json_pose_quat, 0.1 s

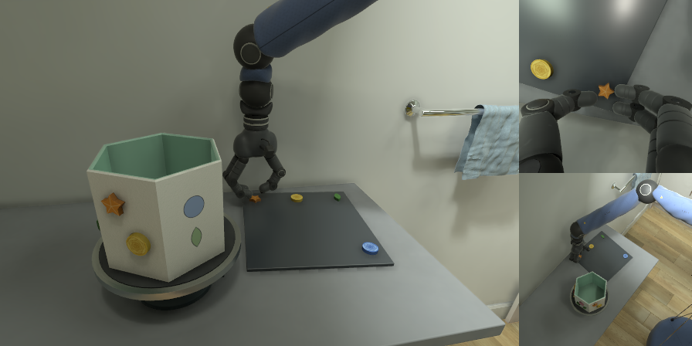R 939 -245 30, -1 0 -100, 19 98 0, 25, tips 0 -24 159, 15 23 160, -15 23 160. Camera 346 129 408, 76 -50 -42, -54 -84 2
{"arm": {"position": [0.939, -0.245, 0.030], "rotation": [0.003, -0.097, -0.995, 0.000], "gripper": 0.025, "thumb": [0.000, -0.024, 0.159], "index": [0.015, 0.023, 0.160], "middle": [-0.015, 0.023, 0.160]}}

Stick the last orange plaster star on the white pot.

{"arm": {"position": [0.937, -0.244, 0.018], "rotation": [0.001, -0.099, -0.995, 0.000]}}
